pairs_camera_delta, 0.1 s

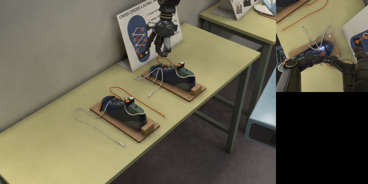R 111 -179 1746, -11 91 39, -35 -40 85, 0, tips 0 -12 158, 30 105 171, 0 8 160, -30 110 169. Base. Camera 1087, -2 -77 -63

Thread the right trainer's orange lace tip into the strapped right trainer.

position x=-36 y=+26 z=-25 rotation rx=-1.8 ry=-4.2 rz=-2.7 thumb thumb_x=+0 thumb_y=+13 thumb_z=-8 index index_x=+0 index_y=-5 index_z=+3 middle middle_x=+0 middle_y=-21 middle_z=-14 ring ring_x=+0 ring_y=+2 ring_z=-1 | base forward=+0 left=+0 turn_left=+0.0
